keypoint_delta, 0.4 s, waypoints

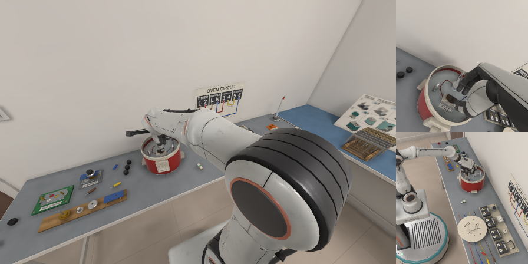R -198 508 538, -1 100 5, -22 -5 97, 26, tips 22 43 177, 34 90 178, 9 91 178, -15 57 94, -31 55 84. Camera 682, 0 61 79, 100 0 0

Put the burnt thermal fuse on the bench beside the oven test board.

R490508494499500505501500496t500500499i500500500m500500500r500500500l500500500
